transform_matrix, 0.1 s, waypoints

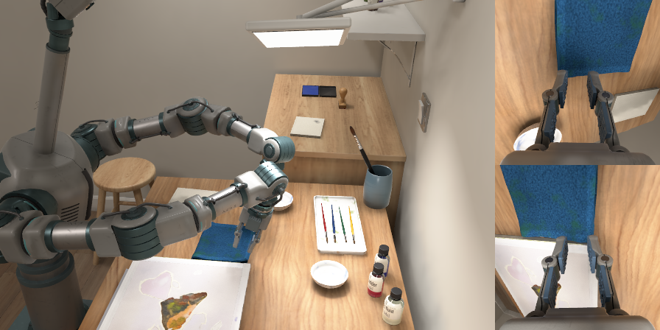R 616 -46 65, -30 9 -95, 95 -2 -31, 26. L 615 80 62, -33 -7 -94, -94 0 33, 26. Base. Camera 780 -1048 867, -13 86 -49, 99 15 -1
right matrix: 0.048 0.952 -0.304 0.616 0.996 -0.022 0.088 -0.046 0.077 -0.307 -0.949 0.065; gripper: 0.026
left matrix: 0.024 -0.942 -0.334 0.615 -0.998 -0.002 -0.067 0.080 0.062 0.335 -0.940 0.062; gripper: 0.026
base: 0.000 0.000 0.000

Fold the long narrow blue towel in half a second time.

right matrix: 0.166 0.955 -0.247 0.615 0.985 -0.147 0.095 -0.036 0.054 -0.259 -0.964 0.078; gripper: 0.029
left matrix: 0.023 -0.946 -0.323 0.608 -0.998 -0.001 -0.067 0.113 0.063 0.324 -0.944 0.085; gripper: 0.053
